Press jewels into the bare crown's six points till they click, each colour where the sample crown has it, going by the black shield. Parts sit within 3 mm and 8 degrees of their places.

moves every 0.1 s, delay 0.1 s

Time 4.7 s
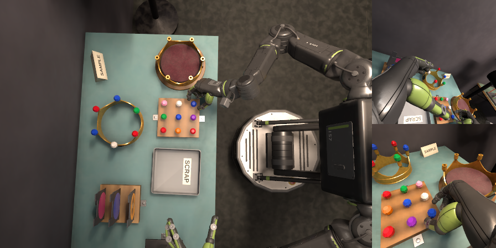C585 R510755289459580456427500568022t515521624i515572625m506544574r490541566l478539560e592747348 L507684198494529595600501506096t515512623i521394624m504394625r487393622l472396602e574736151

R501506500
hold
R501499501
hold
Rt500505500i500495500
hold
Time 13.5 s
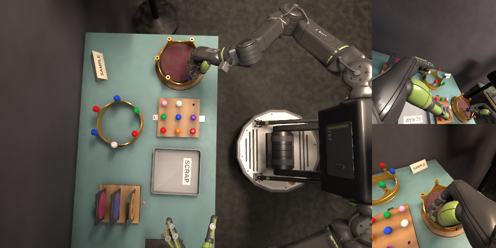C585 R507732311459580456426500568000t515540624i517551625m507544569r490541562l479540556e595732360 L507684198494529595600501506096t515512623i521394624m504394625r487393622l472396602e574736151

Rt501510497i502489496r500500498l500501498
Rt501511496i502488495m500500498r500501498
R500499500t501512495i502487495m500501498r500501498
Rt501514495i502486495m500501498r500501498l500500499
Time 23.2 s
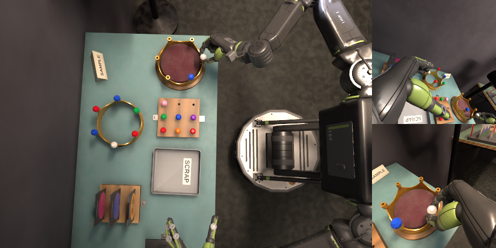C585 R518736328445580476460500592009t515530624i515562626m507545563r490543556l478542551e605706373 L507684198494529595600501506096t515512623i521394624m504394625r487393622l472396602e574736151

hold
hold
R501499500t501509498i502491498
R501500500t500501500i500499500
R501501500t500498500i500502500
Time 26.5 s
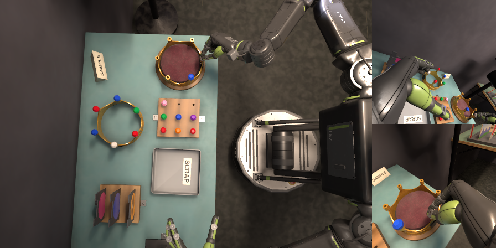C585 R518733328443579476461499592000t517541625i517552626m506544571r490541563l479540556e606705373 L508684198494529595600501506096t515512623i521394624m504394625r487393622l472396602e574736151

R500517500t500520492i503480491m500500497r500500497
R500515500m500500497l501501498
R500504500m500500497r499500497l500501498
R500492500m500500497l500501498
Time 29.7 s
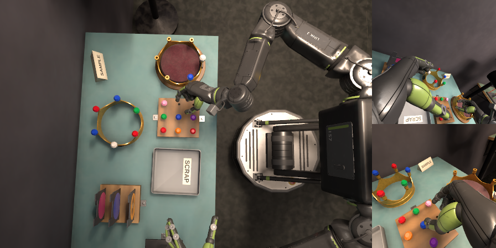C585 R498738281451578461438500579022t515521624i515573626m506543574r490540566l478540559e572712347 L507684198494529595600501506096t515512623i521394624m504394625r487393622l472396602e574736151

R497532491499495501500e501513498
R500522497499496501500
R501511500
R501505501
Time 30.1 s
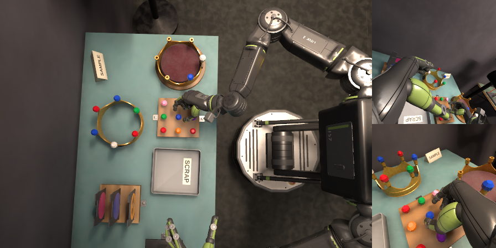C585 R497748278452577457434500575022t515521624i515573626m506543574r490540566l478540559e573716347 L507684198494529595600501506096t515512623i521394624m504394625r487393622l472396602e574736151

hold
R501499501
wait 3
R501498501
hold
hold
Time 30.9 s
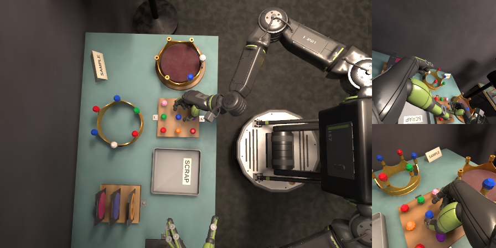C585 R497748278452577458434500575022t515521624i515573626m506543574r490540566l478540559e573716347 L507684198494529595600501506096t515512623i521394624m504394625r487393622l472396602e574736151

hold
R500502498
R498506497
R496512496
R496515496
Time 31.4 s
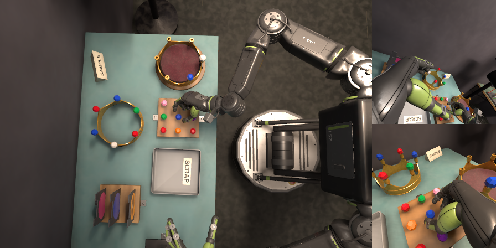C585 R495753277452577458434500575022t515521624i515573626m506543574r490540566l478540559e573717346 L507684198494529595600501506096t515512623i521394624m504394625r487393622l472396602e574736151

R499513498
R501509500
hold
R501500500
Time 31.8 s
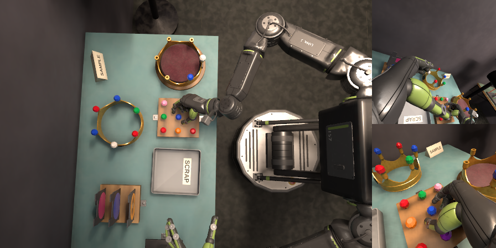C585 R495756277452577458434500575022t515521624i515573626m506543574r490540566l478540559e573720345 L507684198494529595600501506096t515512623i521394624m504394625r487393622l472396602e574736151

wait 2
Rt500505500i499494500
hold
Ri500494500
Rt500504500i501493500
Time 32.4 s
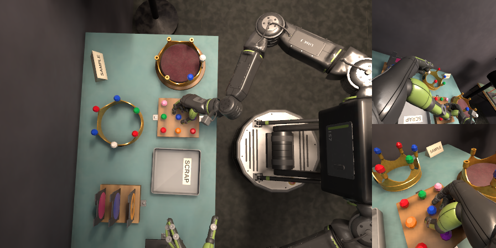C585 R495756277452577458434500575015t515526624i515568626m506543574r490540566l478540559e573720345 L507684198494529595600501506096t515512623i521394624m504394625r487393622l472396602e574736151

Rt500504500i501493500
Rt500504500i500493500
Rt500504500
Rt500505499i501492498m500500499
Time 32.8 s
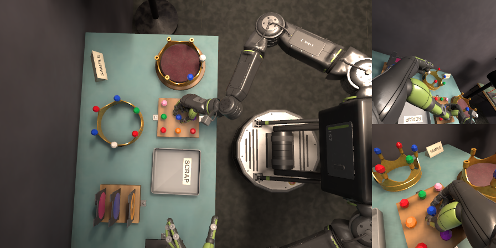C585 R495756277452577458434500575010t515528625i515563627m506543574r490540566l478540559e573720345 L507684198494529595600501506096t515512623i521394624m504394625r487393622l472396602e574736151

Rt501512497i502486495m500500497r500500497l501500498
Rt502517494i504481492
Ri503482493m500500497r500500497l501501497
R501493500t502519494i503481493m500500497r500500497
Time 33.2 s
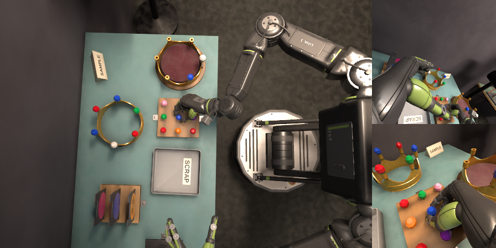C585 R495756277452577458434500575009t515528624i516560625m506543572r490540563l479540557e573720345 L507684198494529595600501506096t515512623i521394624m504394625r487393622l472396602e574736151

R501486500i502482494m500500497r500500497l500500498
R501473501m500500497r500500497l500500498
R501462503
R499454510m500500497r500500497l500501498
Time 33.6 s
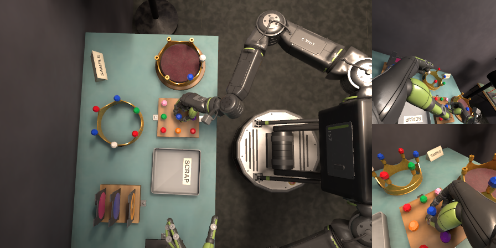C585 R495743277452577457434500575009t515528624i515560626m506544568r490540560l479540554e572715345 L507684198494529595600501506096t515512623i521394624m504394625r487393622l472396602e574736151

R497454518
R495460530
R493470540m500500497r500501498l500501498
R491481547
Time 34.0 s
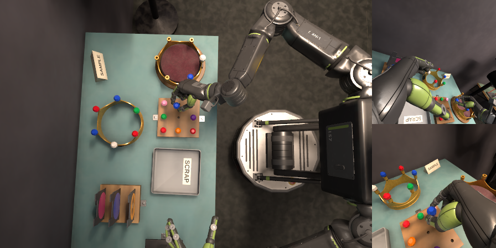C585 R493729289452577457434500575009t515528624i515560626m506544566r491540558l478541553e576707352 L507684198494529595600501506096t515512623i521394624m504394625r487393622l472396602e574736151

R490491550
R489496551m500501498r499502499l500500499
R490499551
R490500552
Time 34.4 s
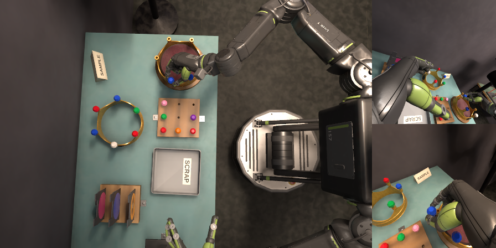C585 R487727314452577457434500575009t515529624i515561626m507545563r490542556l478542551e586706361 L507684198494529595600501506096t515512623i521394624m504394625r487393622l472396602e574736151

R490500550
R491500546
R492500541
R495500529
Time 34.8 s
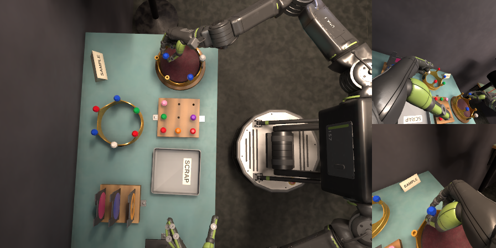C585 R483727333452576457434500575009t515529624i515561626m507545563r490542556l478542551e592706366 L507684199494529595600501506096t515512623i521394624m504394625r487393622l472396602e574736151

R497501516
R499500507
R501499502
hold
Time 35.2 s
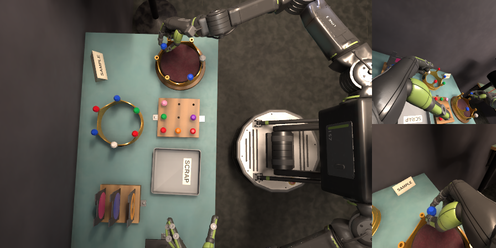C585 R483728336452576457434500575009t515529624i515561626m507545563r490542556l478542551e593706367 L507684198494529595600501506096t515512623i521394624m504394625r487393622l472396602e574736151

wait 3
R501499498
R501499497
hold
R501499499
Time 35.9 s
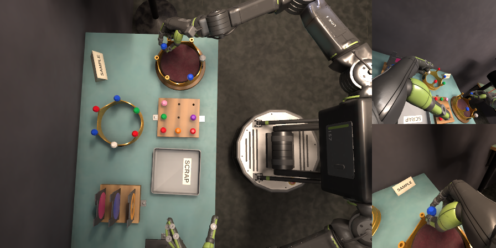C585 R483728335452576457434500575009t515529624i515561626m507545563r490542556l478542551e593706367 L507684198494529595600501506096t515512623i521394624m504394625r487393622l472396602e574736151

hold
hold
R496499496
R490500492
R485502488
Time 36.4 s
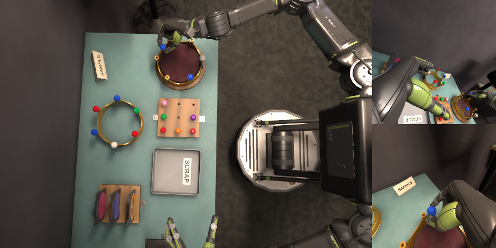C585 R480729333452576457434500575009t515529624i515561626m507545563r490542556l478542551e591706365 L507684199494529595600501506096t515512623i521394624m504394625r487393622l472396602e574736151

R483504486
R488507490
R496509495
R501510499
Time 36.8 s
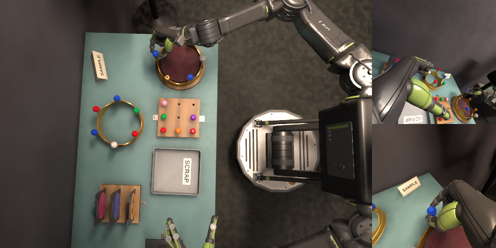C585 R475733330452576457434500575009t515529624i515561626m507545563r490542556l478542551e586707361 L507684198494529595600501506096t515512623i521394624m504394625r487393622l472396602e574736151

R502508500
R501507500
R501506500
R501504499
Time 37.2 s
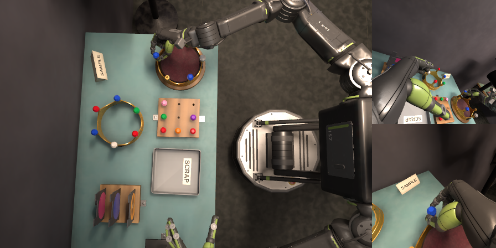C585 R475736330452576457434500575009t515529624i515561626m507545563r490542556l478542551e586709361 L507684198494529595600501506096t515512623i521394624m504394625r487393622l472396602e574736151

hold
hold
R501498500
Rt502514496i503486495
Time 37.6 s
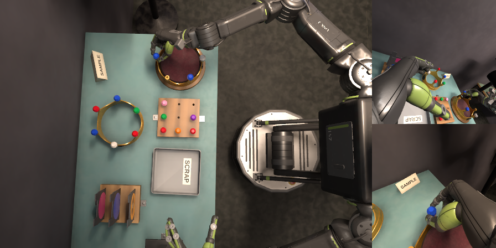C585 R475736330452576457434500575009t515529624i515561626m507545563r490542556l478542551e586709361 L507684198494529595600501506096t515512623i521394624m504394625r487393622l472396602e574736151

R501499500t501505499i501495499
R501500499t500499500i500501500
Rt500497500i499503500
Rt500495500i499505500
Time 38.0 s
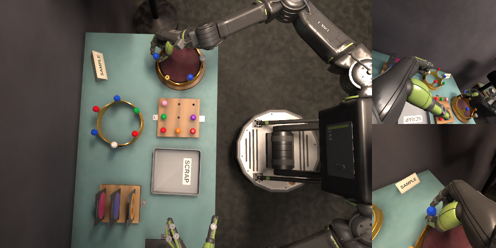C585 R475737330452576457434500575013t515526624i515563626m507545562r490542556l478542551e586709361 L507684198494529595600501506096t515512623i521394624m504394625r487393622l472396602e574736151

R501494500t500493500i499510499m500499505r500500503l501498504
R501489500t500496500i500507499m500499504r500499504l500499503
R502486499t500501500m500499508r500498507l501498506
R503487498t500502500i501500500m500500506r500500504l500499503
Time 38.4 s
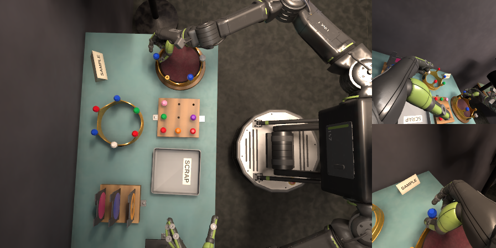C585 R475733330452576457434500575020t515522624i515571625m507543569r490541561l478540556e586708361 L507684198494529595600501506096t515512623i521394624m504394625r487393622l472396602e574736151

Ri500499500m500500506r500500504l500500503
R501496500m500500504r500500502l500500502
Rr500500502l501499502
Rr500500502l501499502
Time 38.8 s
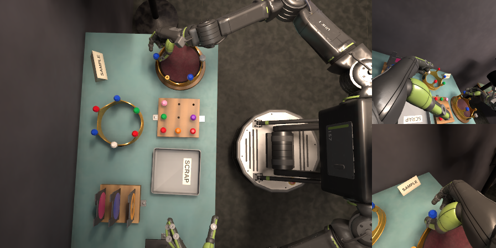C585 R476731330452576457434500575019t515523624i515570625m507543574r490541564l478539559e586707361 L507684198494529595600501506096t515512623i521394624m504394625r487393622l472396602e574736151

R502499499t500505500i500496500r500499502
hold
Rt500505500i500496500
Rt500504500i500496500
Rt500504500i500496500
